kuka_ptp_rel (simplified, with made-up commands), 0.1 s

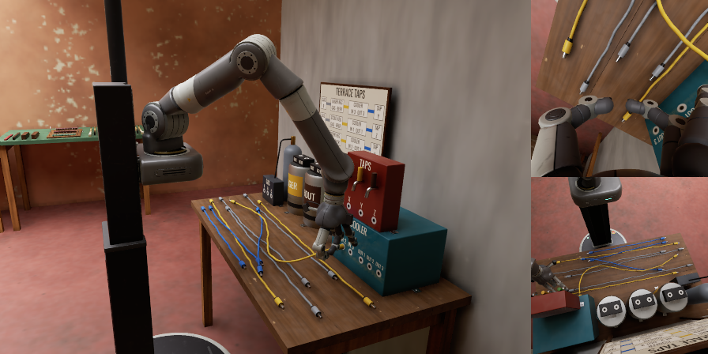R joints 57 54 21 98 -45 42 -53, 475 -366 135, -4 -1 -100, 88 47 -4, 18, tips 0 -22 158, 30 124 157, 0 20 160, -30 124 158. Torso joints 900. Base. Camera -150 -1258 696, 40 87 -28, 91 -41 2

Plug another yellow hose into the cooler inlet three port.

PTP_REL {A1 -0.64, A2 1.54, A3 -1.64, A4 -3.11, A5 1.05, A6 2.64, A7 2.50}
GRIP(17.9)
